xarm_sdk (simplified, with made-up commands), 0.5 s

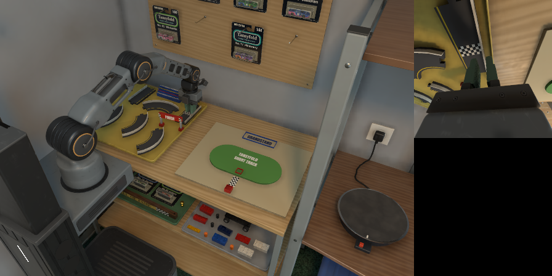R 648 -64 59, 0 0 -100, 0 -100 0, 15. Base. Camera -428 -750 975, 66 37 -65, 49 -87 0
arm.set_servo_cartesian([647.8, -64.1, 59.1, -179.9, 0.2, 0.1])
arm.set_gripper_position(136)
base.move(0.0, 0.0, 0.0)

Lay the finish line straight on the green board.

arm.set_servo_cartesian([631.7, -64.6, 64.5, -179.9, 0.1, 0.1])
